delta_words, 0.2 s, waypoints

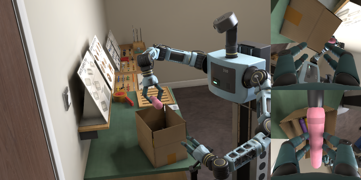R 31 678 1543, 15 97 -20, 98 -11 17, 31, tips 19 -23 130, 19 24 130, -19 24 131, -19 -23 130. L 167 802 1258, -44 0 90, -45 -87 -22, 44, tips 18 30 131, 19 -30 131, -19 -30 131, -19 30 131. Base. Camera 1756, -4 37 93, 99 11 0

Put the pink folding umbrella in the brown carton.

R right 7 down 10 near 70 tipaway 7 ccw 7 tipleft 8 close 15t500517494i500471488m500470487r500528488 L right 0 tipaway 0 open 1t500501501i500500500m500500500r500499500 B500500500
